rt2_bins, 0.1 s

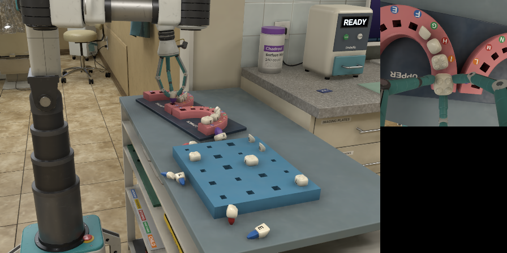R 455 71 85, 9 -6 -99, -12 -99 5, 30, tips 0 -22 198, 19 11 199, -18 10 199. Base. Camera 66 -1328 527, 29 88 -37, 95 -31 2

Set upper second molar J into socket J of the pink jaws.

0 128 128 123 129 130 128 233 128 128 128 128 128 128 128 128 128 128 128 128
